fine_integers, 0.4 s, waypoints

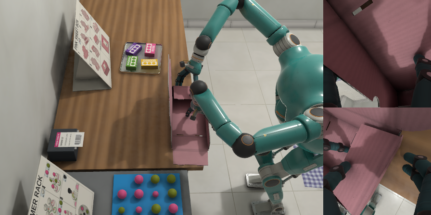R 582 -105 869, 33 42 -85, 47 -85 -24, 93, tips 0 -56 145, 12 54 147, -12 54 147. L 515 55 824, -18 -10 -98, 81 -57 -9, 126, tips 0 75 146, 12 -74 147, -12 -74 147. Base. Camera 780 1123 2094, -5 -67 -74, -100 4 3
58174,-10521,86936,-26564,-5900,-6031,9304,0,-5624,14482,1151,5367,14690,-1152,5411,14657,51519,5518,82378,27595,14467,-3246,12610,0,7521,14554,1151,-7357,14697,-1152,-7372,14699,0,0,0

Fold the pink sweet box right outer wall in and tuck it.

58007,-10236,86281,-27231,-3611,-5457,4757,0,-2919,14404,1152,3604,14657,-1151,3565,14691,51427,5574,81663,27809,14601,-3575,11690,0,6956,14778,1151,-7268,14671,-1152,-7291,14711,-2,0,0
